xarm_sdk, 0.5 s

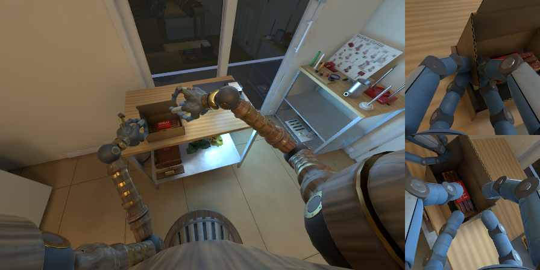R 629 43 288, 51 68 -52, 68 -69 -25, 44, tips 0 -32 179, 32 0 179, 0 32 179, -32 0 179. L 678 264 137, 89 -22 -40, 14 -70 70, 5, tips 0 12 179, 14 -2 179, 2 -12 179, -11 2 179. Base. Camera 107 -10 756, 58 -8 -81, -13 -99 0
right.set_servo_cartesian([629.0, 43.2, 287.7, -154.8, -54.8, 23.4])
right.set_gripper_position(192)
right.move_thumb(0.0, -31.8, 179.0)
right.move_index(32.0, 0.0, 178.5)
right.move_middle(0.2, 32.0, 179.1)
right.move_ring(-32.2, -0.2, 178.8)
left.set_servo_cartesian([678.3, 264.3, 137.4, 119.9, -36.3, 57.2])
left.set_gripper_position(22)
left.move_thumb(0.0, 12.4, 178.8)
left.move_index(13.5, -2.4, 179.2)
left.move_middle(2.2, -12.3, 178.6)
left.move_ring(-11.0, 1.8, 179.3)
base.move(0.0, 0.0, 0.0)

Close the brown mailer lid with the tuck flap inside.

right.set_servo_cartesian([651.1, 90.8, 309.8, -176.7, -52.6, 56.6])
right.set_gripper_position(193)
right.move_thumb(0.0, -31.6, 179.2)
right.move_index(31.9, 0.3, 178.5)
right.move_middle(0.3, 31.9, 179.2)
right.move_ring(-31.7, 0.0, 179.0)
left.set_servo_cartesian([679.4, 262.4, 133.7, 120.3, -36.0, 56.2])
left.set_gripper_position(0)
left.move_thumb(0.0, 4.0, 174.1)
left.move_index(-1.6, 0.3, 171.0)
left.move_middle(-0.2, 1.0, 170.6)
left.move_ring(3.3, -0.4, 171.0)
